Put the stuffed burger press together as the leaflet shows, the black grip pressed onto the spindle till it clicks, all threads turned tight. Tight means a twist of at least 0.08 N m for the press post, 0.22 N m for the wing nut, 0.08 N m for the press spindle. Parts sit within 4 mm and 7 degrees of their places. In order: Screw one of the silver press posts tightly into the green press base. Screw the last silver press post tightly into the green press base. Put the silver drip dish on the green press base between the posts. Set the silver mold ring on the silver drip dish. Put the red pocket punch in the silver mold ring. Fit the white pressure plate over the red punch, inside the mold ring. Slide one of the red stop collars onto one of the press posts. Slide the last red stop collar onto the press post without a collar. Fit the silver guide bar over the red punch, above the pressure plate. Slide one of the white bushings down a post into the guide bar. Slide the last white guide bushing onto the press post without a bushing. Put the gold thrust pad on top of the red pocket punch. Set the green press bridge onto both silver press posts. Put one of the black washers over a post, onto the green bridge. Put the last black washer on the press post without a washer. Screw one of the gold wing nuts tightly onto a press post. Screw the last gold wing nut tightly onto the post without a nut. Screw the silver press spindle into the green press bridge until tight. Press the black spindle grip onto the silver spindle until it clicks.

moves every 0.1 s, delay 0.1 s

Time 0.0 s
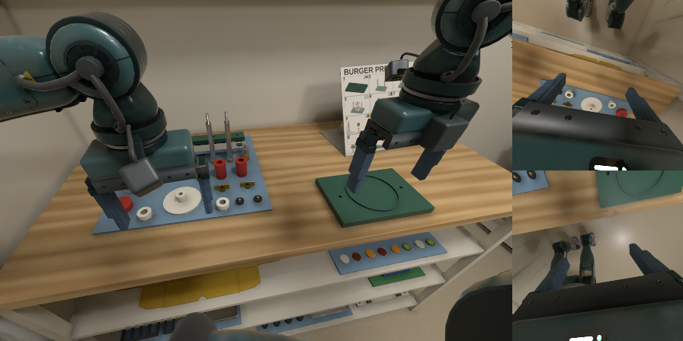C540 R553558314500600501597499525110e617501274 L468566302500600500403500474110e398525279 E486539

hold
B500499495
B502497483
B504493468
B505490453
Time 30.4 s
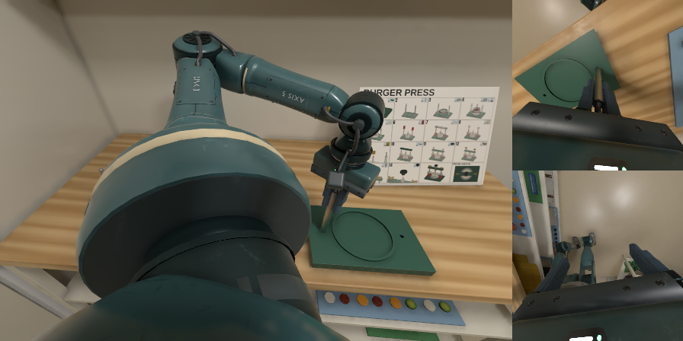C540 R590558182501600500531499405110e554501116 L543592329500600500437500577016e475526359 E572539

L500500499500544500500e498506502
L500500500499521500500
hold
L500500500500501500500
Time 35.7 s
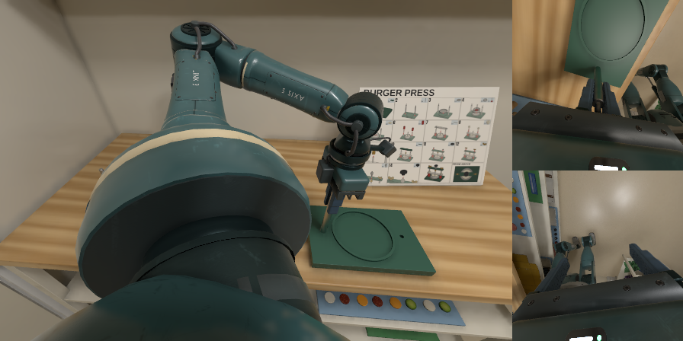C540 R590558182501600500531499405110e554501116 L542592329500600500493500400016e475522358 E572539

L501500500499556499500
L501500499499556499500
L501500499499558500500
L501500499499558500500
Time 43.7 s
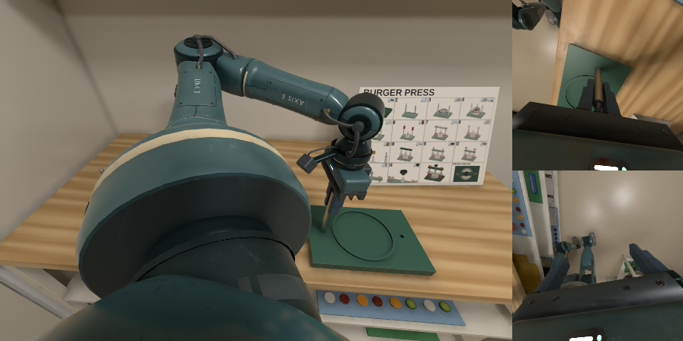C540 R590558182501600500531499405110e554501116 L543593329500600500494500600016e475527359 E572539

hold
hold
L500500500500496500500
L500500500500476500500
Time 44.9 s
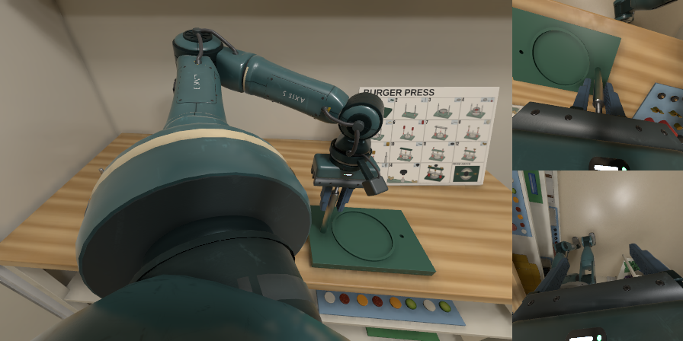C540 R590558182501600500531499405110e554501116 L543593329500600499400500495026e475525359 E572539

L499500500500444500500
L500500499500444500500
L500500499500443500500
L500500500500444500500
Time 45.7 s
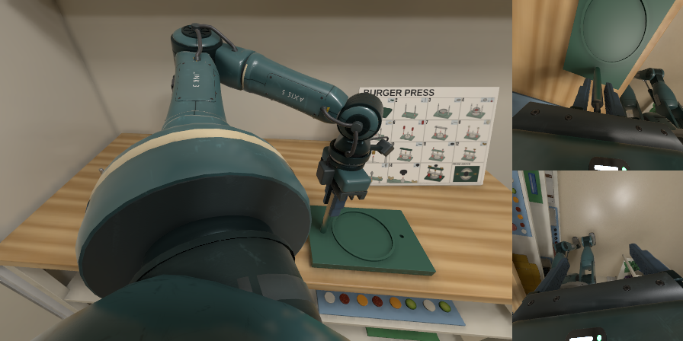C540 R590558182501600500531499405110e554501116 L543593329500600499521499402026e475523359 E572539

L500500500500443500500
L500500500500442500500
L500500500500443500500
L500500500500443500500
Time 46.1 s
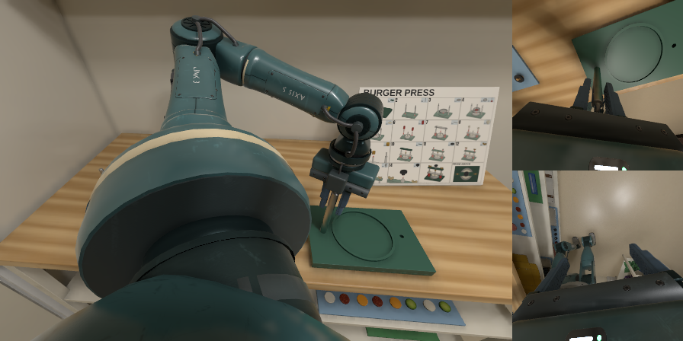C540 R590558182501600500531499405110e554501116 L543593329500600500588500453026e475520358 E572539

L500500500500443500500
L500500500500444500500
L500500500500448500474
L500500500500467501500
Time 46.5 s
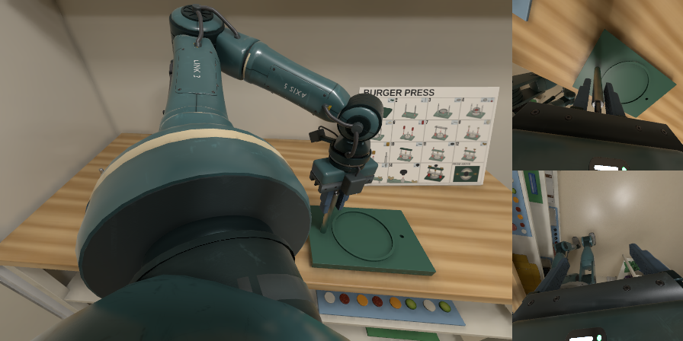C540 R590558182501600500531499405110e554501116 L543593329500600500594499535024e476516357 E572539

hold
hold
L500500500500504500500
L500500500500524500500
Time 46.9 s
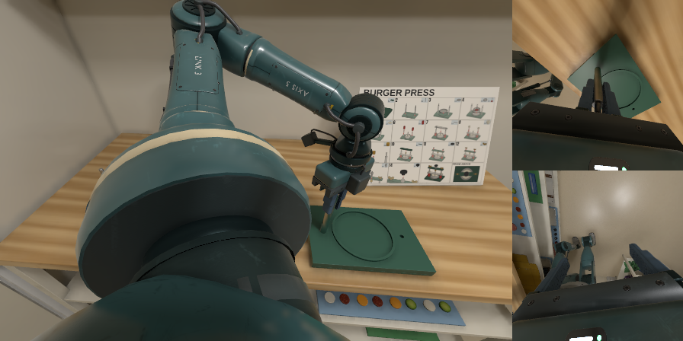C540 R590558182501600500531499405110e554501116 L543593329500600500585500552016e477514356 E572539

L500500500500546499500
L500500500500556499500
L500500500500556500500
L501500500500556499500
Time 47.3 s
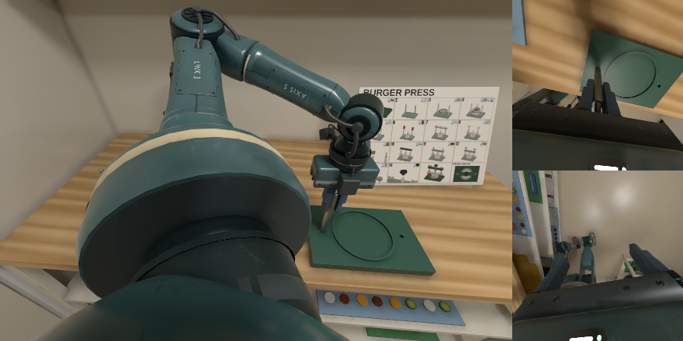C540 R590558182501600500531499405110e554501116 L542593329500600500599500487016e476517357 E572539

L500500500499556499500
L501500500500557500500
L501500500500557499500e498510502
L501500500499557499500
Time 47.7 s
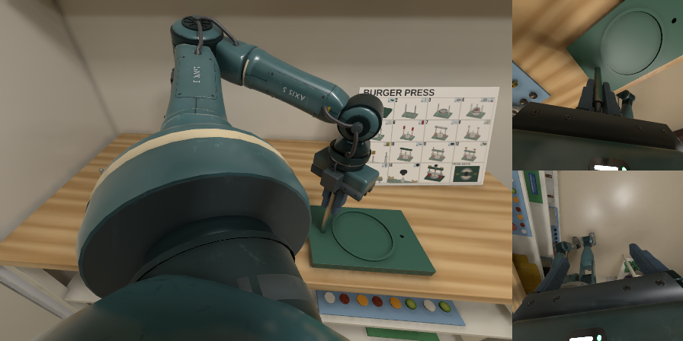C540 R590558182501600500531499405110e554501116 L542593329500600500555500416016e476520358 E572539

L501500500499557500500
L501500500499557499500
L501500500499556499500e497511502
L501500500499556500500
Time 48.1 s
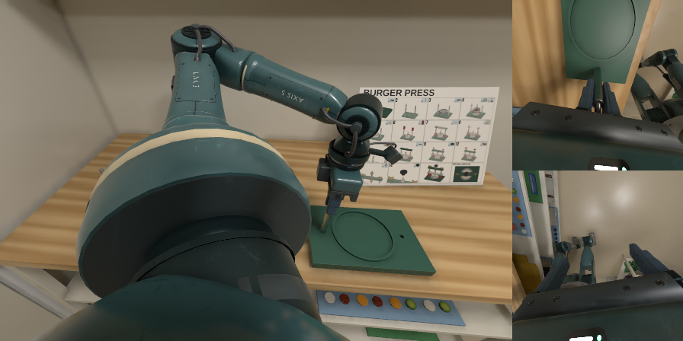C540 R590558182501600500531499405110e554501116 L542593329500600500472500404016e475523358 E572539

L501500500499557500500
L501500499499558500500
L501500499499558500500
L501500499499557500500
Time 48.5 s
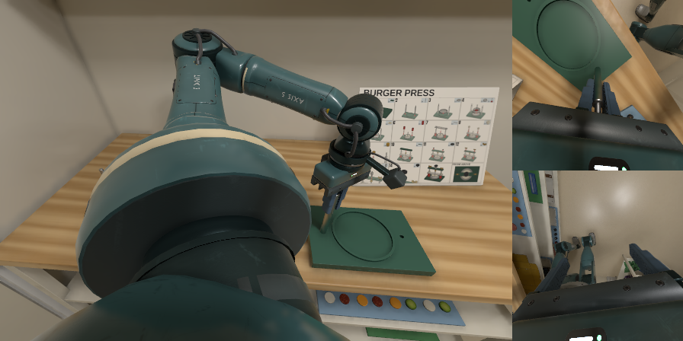C540 R590558182501600500531499405110e554501116 L543593329500600500408500461016e475525359 E572539

L501500499499556500500e498506502
L501500499499556500500
L500500499499556500500
L500500499499557500500
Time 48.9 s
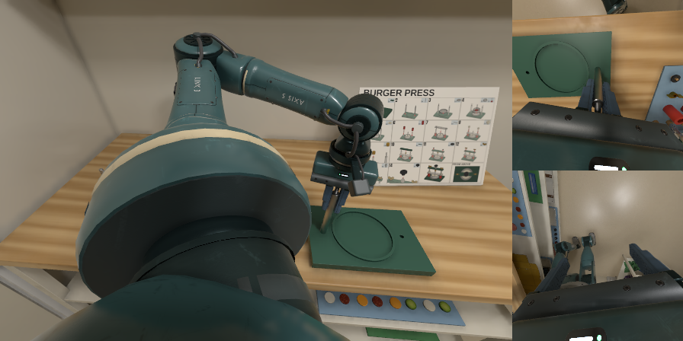C540 R590558182501600500531499405110e554501116 L543593329500600500410500544016e475526359 E572539

L500500499500557500500
L500500499500557500500
L501500500500553500500
L501500500500534500500
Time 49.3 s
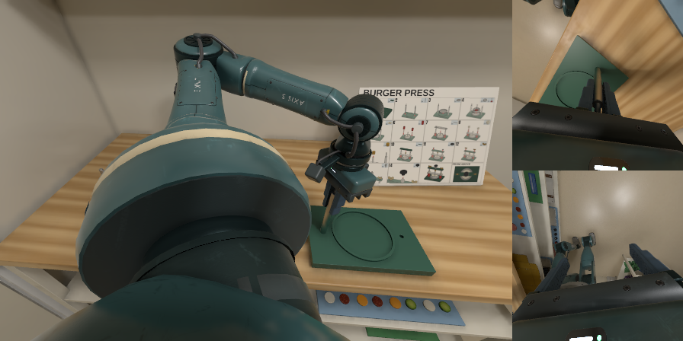C540 R590558182501600500531499405110e554501116 L543593329500600500474500597016e475527359 E572539

hold
L500500499500503500500
hold
L500500500500501500513
hold
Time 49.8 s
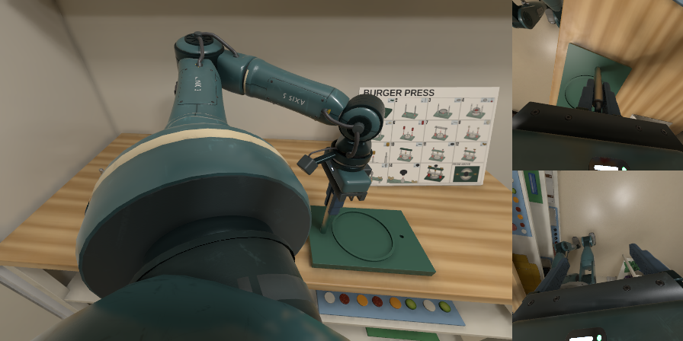C540 R590558182501600500531499405110e554501116 L543593329500600500493500600016e475526359 E572539

hold
hold
hold
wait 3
L499490500
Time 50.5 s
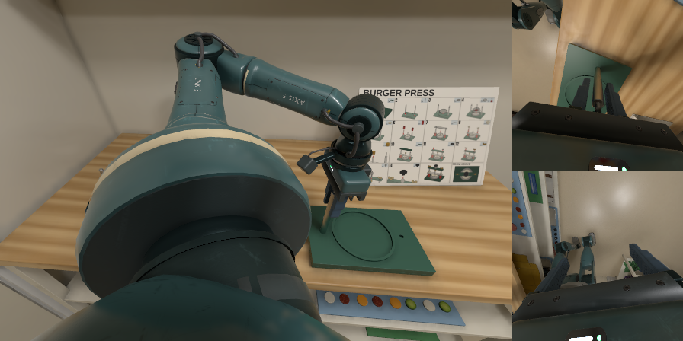C540 R590558182501600500531499405110e554501116 L543593329500600500494500600029e475526359 E572539

L499479500
L500469499e497498499
L500462500e498493498
L500460500
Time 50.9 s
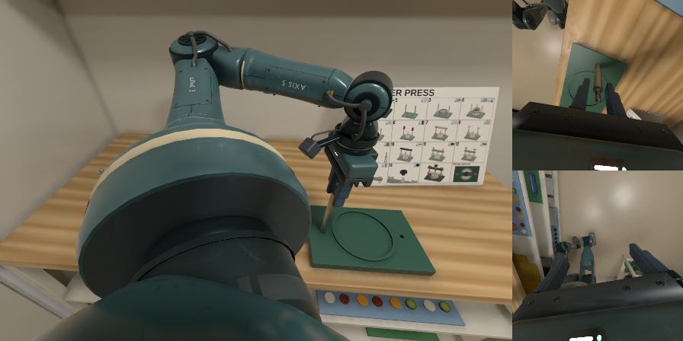C540 R590558182501600500531499405110e554501116 L543583329500600500494500600029e474526359 E572539

L500458500500500500507
L499456501499498500500
L497456502499493501500
L493464506500482501500
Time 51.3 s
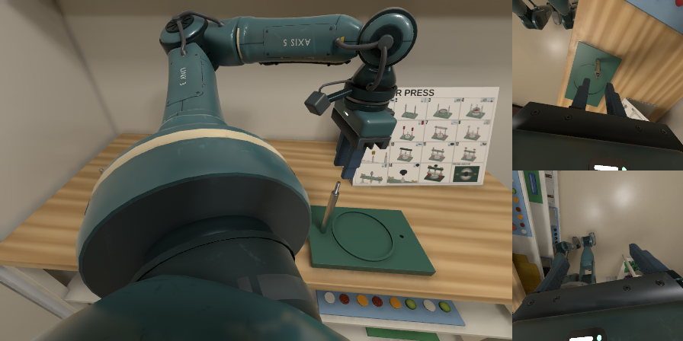C540 R590558182501600500531499405110e554501116 L542563329500600499491501600029e473519357 E572539

L490472510500472500500
L488481512500467500500
L488488512500465501500e489503498
L488493512500466501500e486498495
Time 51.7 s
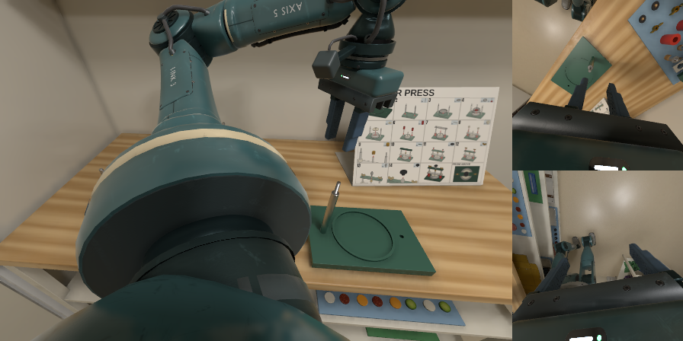C540 R590558182501600500531499405110e554501116 L538552334500600499450501587036e469518356 E572539

L488495512500466501500e481488490
L488496512500466501500e477477483
L488497512501466500500e477475480
L488499512501466500500e481484484
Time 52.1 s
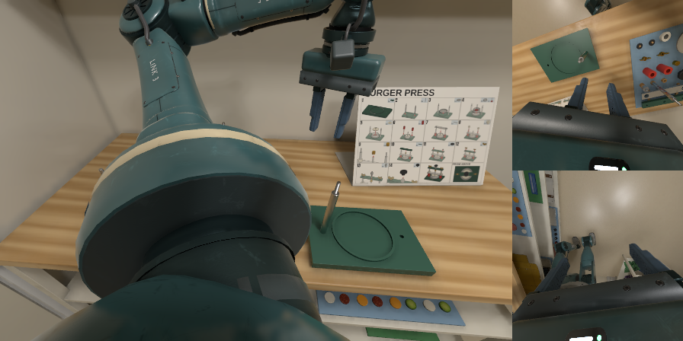C540 R590558182501600500531499405110e554501116 L532550339500600499413500550036e462513351 E572539

L488500512500466500500e484490487
L488501513500466500500e485491487
L488501512500467500500e486490486
L488501512500466501500
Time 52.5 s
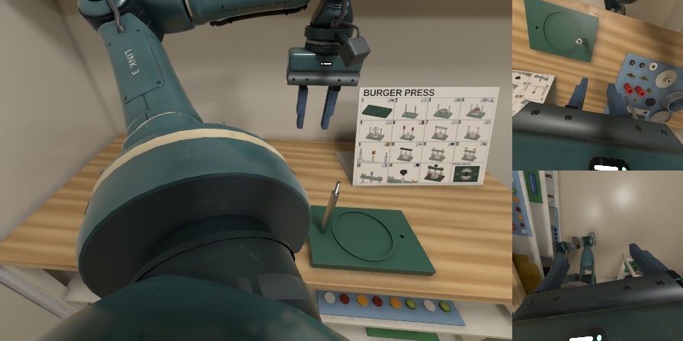C540 R590558182501600500531499405110e554501116 L527550344500600499400500499036e454507345 E572539

L488501512500466501500
L488502512500466500500
L488503512501466500500
L488503512501466500500e492493488
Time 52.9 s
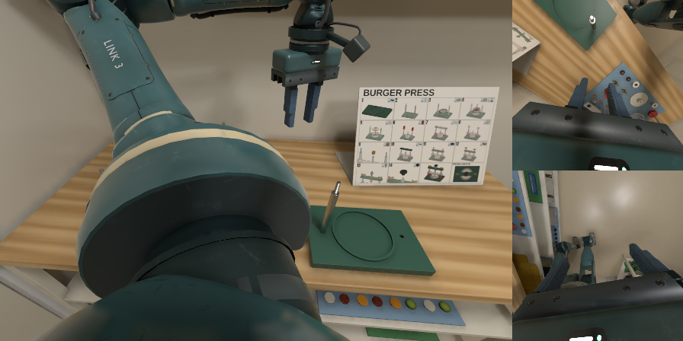C540 R590558182501600500531499405110e554501116 L522551350501600499414500449036e448503338 E572539

L488502512500466500500
L488502512500466500500
L488502512500466501500e495495491
L488503512500466500500e494500495
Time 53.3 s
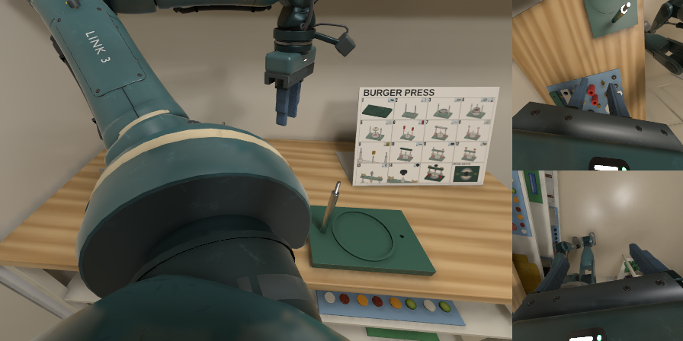C540 R590558182501600500531499405110e554501116 L516552355501600499451500413036e445499333 E572539

L488503513500466500500e493504497
L488502512500466500500e494504498
L488502512500466501500e496500496
L488502512501466501500e495502497
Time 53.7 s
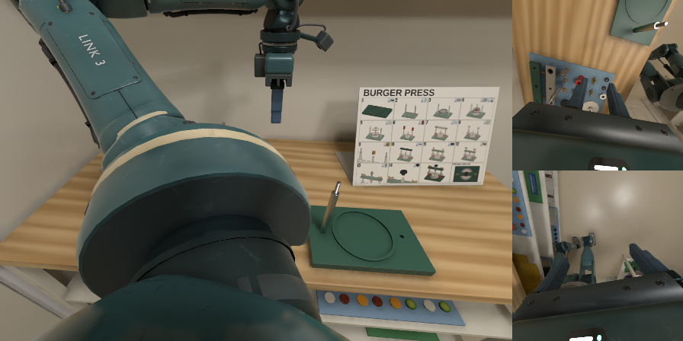C540 R590558182501600500531499405110e554501116 L511553360501600499502499400036e442500331 E572539

L489503512501466500500e495503497
L489503512500466500500e496500496
L488503512500466500500e496503498
L488502512500466500500e495504499
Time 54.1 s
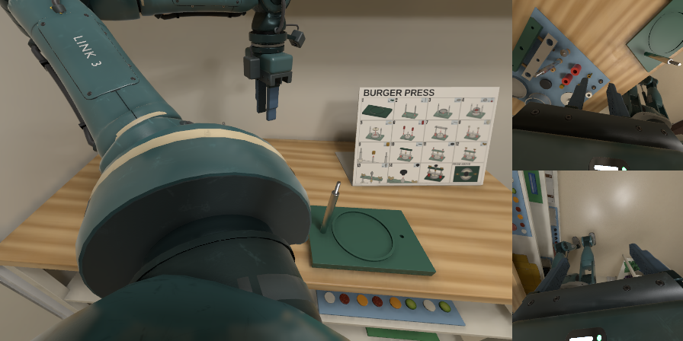C540 R590558182501600500531499405110e554501116 L506554366501600500553499415036e440500329 E572539

L488502512500466500500e497500497
L488503512500466501500e497503499
L488503512500466501500e498502499
L488502512500466500500e499498497
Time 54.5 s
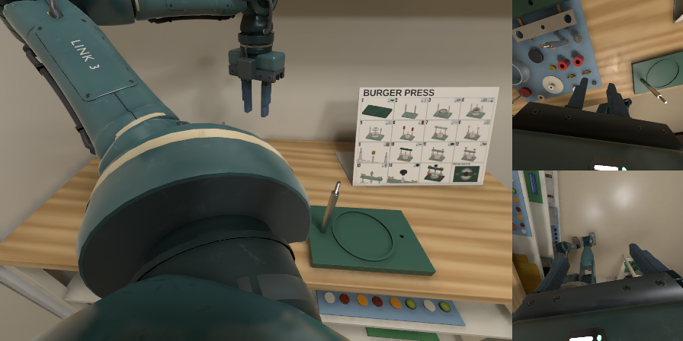C540 R590558182501600500531499405110e554501116 L500556371501600500588499453036e439502329 E572539

L487502512500466500500e497502499
L488503512500466500500e498502500
L489504512500466500500e501496497
L488503512500465501500e500499498
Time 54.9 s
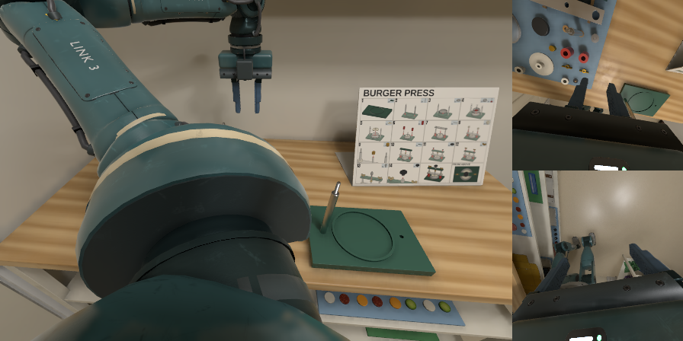C540 R590558182501600500531499405110e554501116 L495557377502600500600498504036e438502328 E572539

L488502512500466500500e498504501
L488503512500466500500
L488505512500467500500
L488505512500466500500
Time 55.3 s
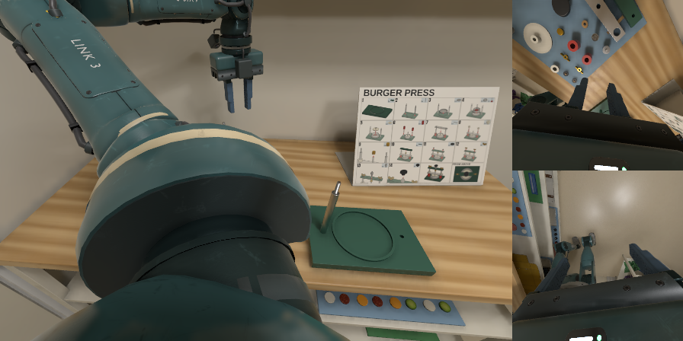C540 R590558182501600500531499405110e554501116 L490558382501600500584499553036e438502328 E572539

L488504512500466500500
L488505512500466501500e505495500
L488506513500466500500
L488508512500466500500
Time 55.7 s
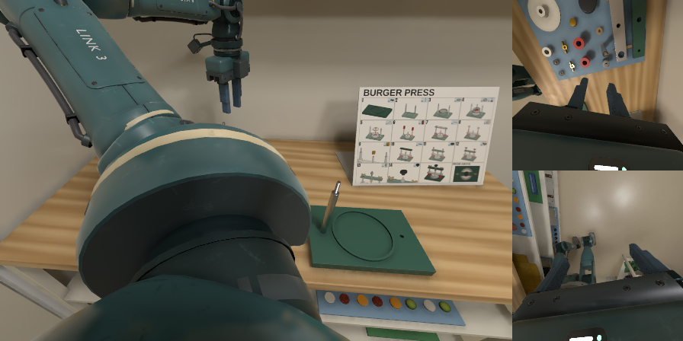C540 R590558182501600500531499405110e554501116 L484560387501600500546500589036e440498327 E572539

L488509512500466500500
L489512512500467500500
L489514511500469500500
L492515507500478500500
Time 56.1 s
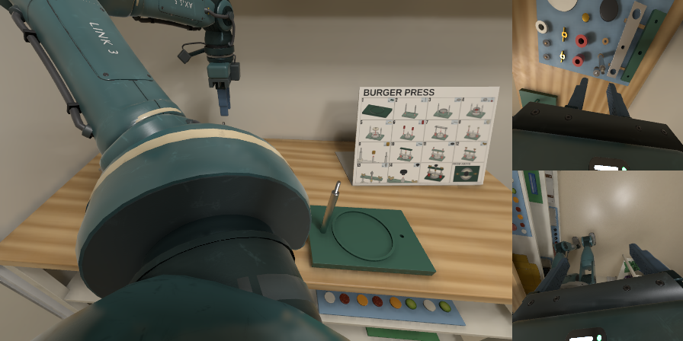C540 R590558182501600500531499405110e554501116 L479565393502600500496500600036e443496328 E572539

L496513504500489500500
L499508502500496500500
hold
hold
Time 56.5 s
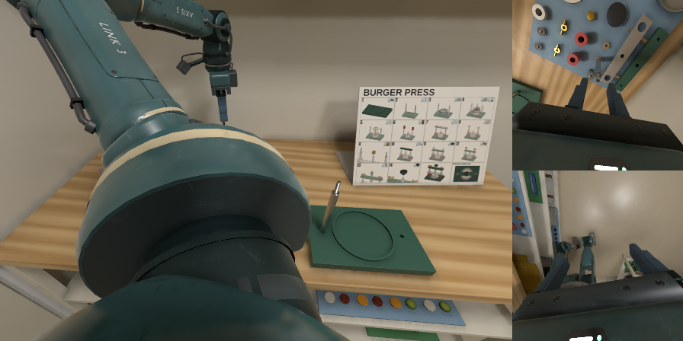C540 R590558182501600500531499405110e554501116 L477569395502600500480500598036e444496330 E572539

hold
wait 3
L499506499501499501500
L498513499e497504502
L499520500
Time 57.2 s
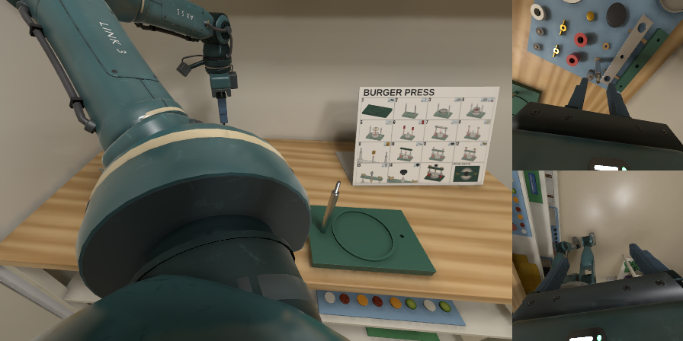C540 R590558182501600500531499405110e554501116 L477571394501600501479499598036e444496330 E572539

L500526500
L500528500
L500527500
L500527500
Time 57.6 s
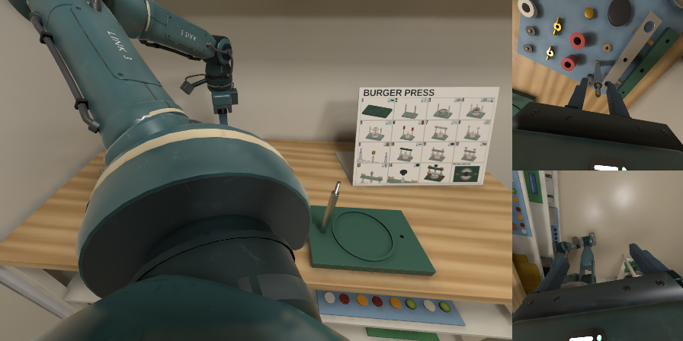C540 R590558182501600500531499405110e554501116 L477583394501600501479499598036e444500332 E572539

L500526500
L500519500
L500510500
L500504500
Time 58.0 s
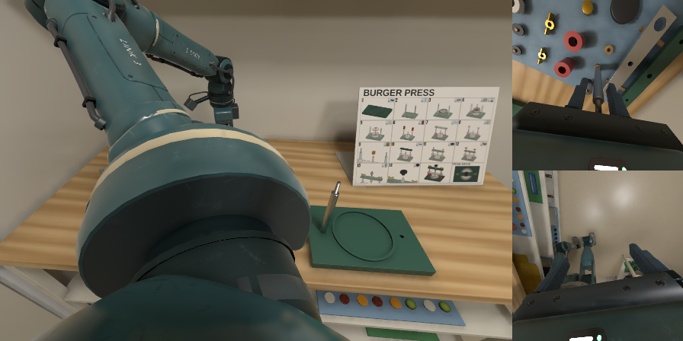C540 R590558182501600500531499405110e554501116 L477592394501600501479499598036e445503336 E572539

hold
hold
L500500500500500500464
hold
hold
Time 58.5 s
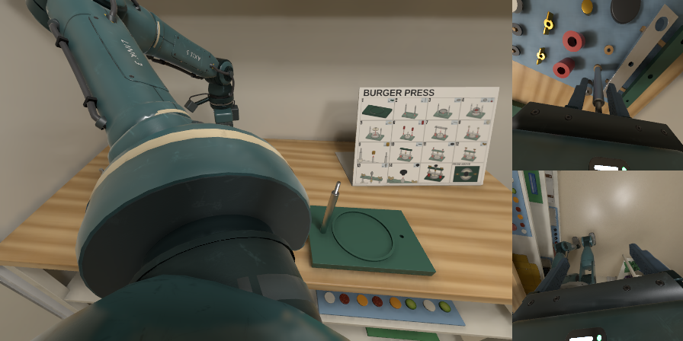C540 R590558182501600500531499405110e554501116 L477593394501600501479499598035e445503336 E572539

hold
hold
hold
hold
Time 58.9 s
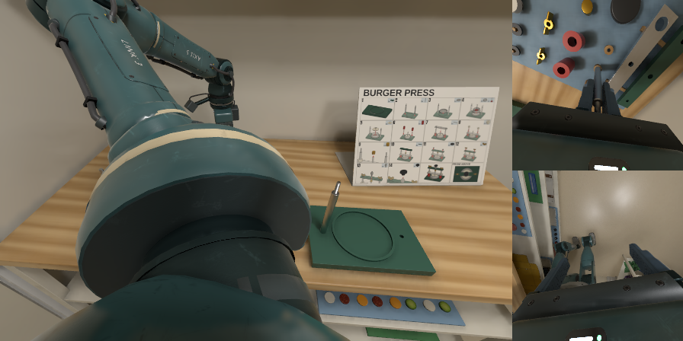C540 R590558182501600500531499405110e554501116 L477593394501600501479499598015e445503336 E572539

hold
L500496500
L500492500
L499487500
L499485500e497497495
L500486500e497499496
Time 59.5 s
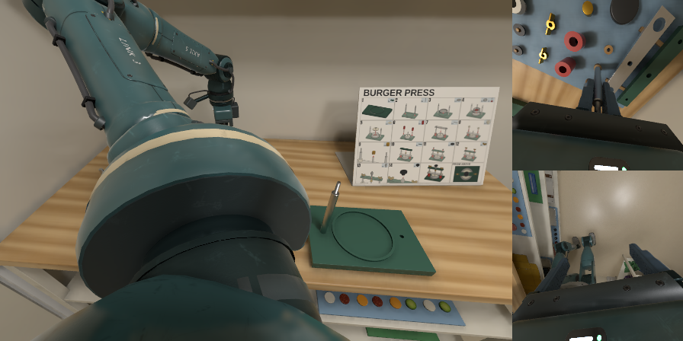C540 R590558182501600500531499405110e554501116 L477590394501600501479499598015e445502335 E572539

L501490500
L500494500
hold
hold
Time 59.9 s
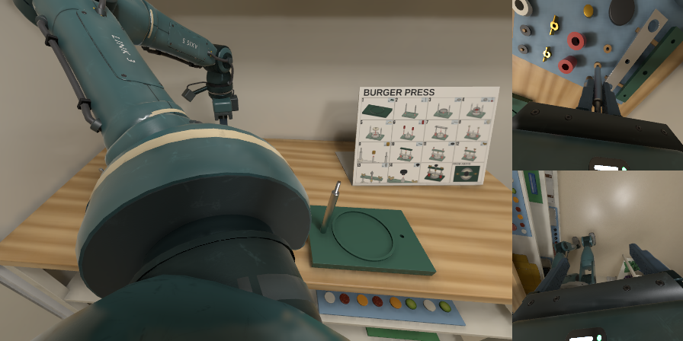C540 R590558182501600500531499405110e554501116 L477586394501600501479499598015e444501333 E572539

hold
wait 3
L504489497500501500500
L509479494500503500500
L521475487500507500500
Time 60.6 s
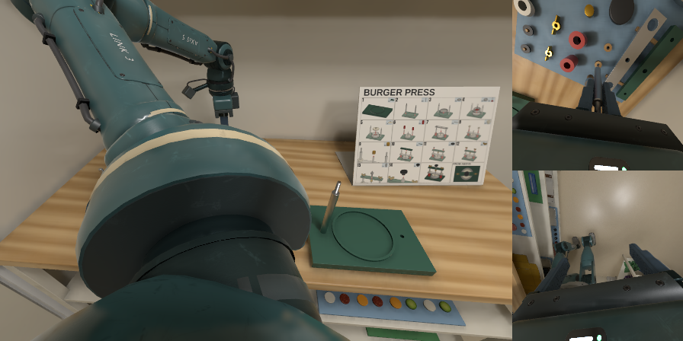C540 R590558182501600500531499405110e554501116 L478582393501600501480499598015e444500333 E572539

L533479479499511500500
L539485475499513500500
L542492474500514500500e506497503
L543496474500514500500
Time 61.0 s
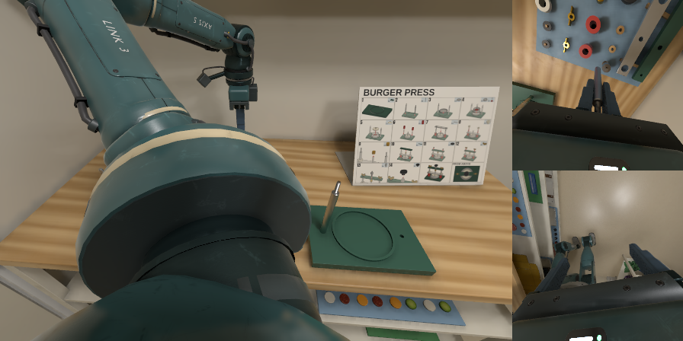C540 R590558182501600500531499405110e554501116 L493575384500600500497500600015e446496331 E572539

L543499474499514499500
L543500473499514499500
L542500474500514500500
L543500473500514500500
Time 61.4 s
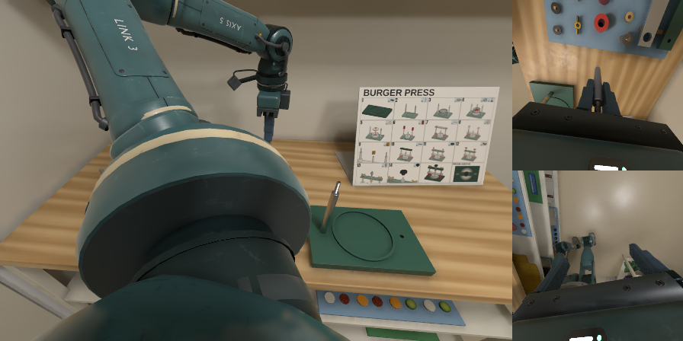C540 R590558182501600500531499405110e554501116 L512574373500600500519500598015e451496334 E572539

L544500473500514499500
L543500474500515499500
L542500474500515500500
L543500474499514500500
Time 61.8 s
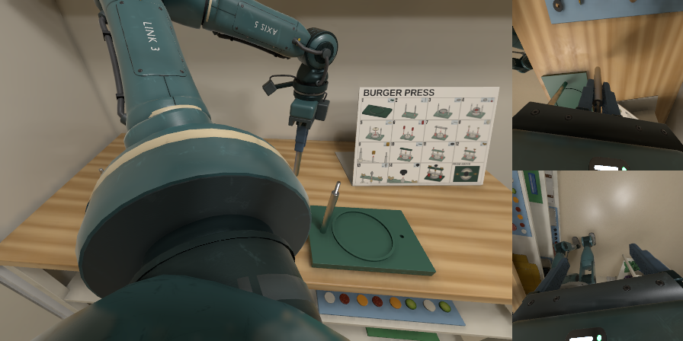C540 R590558182501600500531499405110e554501116 L531575361500600501541500591015e460497342 E572539

L544500474499514499500
L543500474500514499500
L543500474500514499500
L543499475500514499500
